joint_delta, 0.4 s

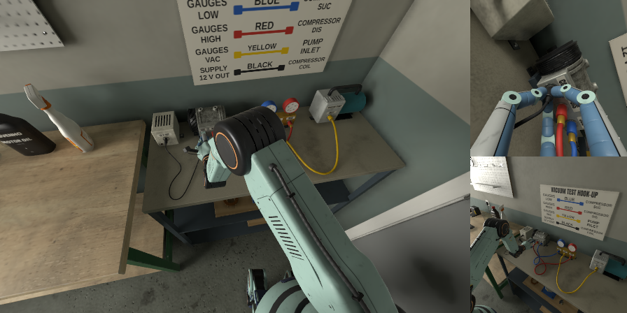R joints -38 55 102 22 -64 49, 581 385 49, 93 32 -20, 38 -78 50, 7, tips 0 -11 145, 12 6 144, -10 4 145. Torso joints 278. Base. Camera 44 214 668, 58 3 -82, 6 -100 0

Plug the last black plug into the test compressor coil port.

R498497510501493502499t500518489i477488484m523488484
